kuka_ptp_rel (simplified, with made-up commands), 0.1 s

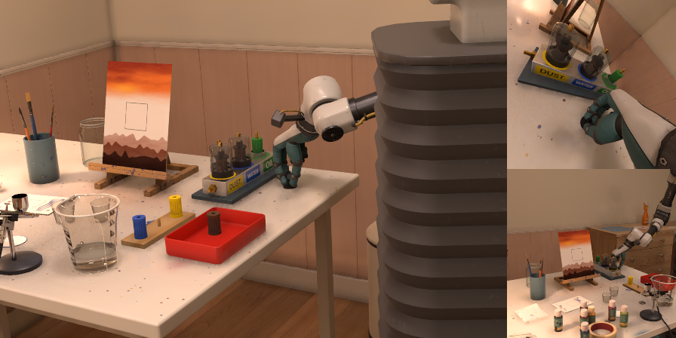R joints -17 19 89 -17 -52 67, 313 -425 748, 0 0 -100, 64 -77 0, 4, tips 16 38 124, 24 58 125, 6 57 124, -10 40 62, -21 40 56. Torso joints 446. Base. Camera 205 1306 1338, 10 -95 -31, -99 -9 -6

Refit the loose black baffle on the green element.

PTP_REL {A1 -0.21, A2 0.31, A3 0.88, A4 0.41, A5 -0.67, A6 -0.16}
GRIP(0.0)
SET_ring({ring_x 0.0, ring_y -0.1, ring_z -1.7})
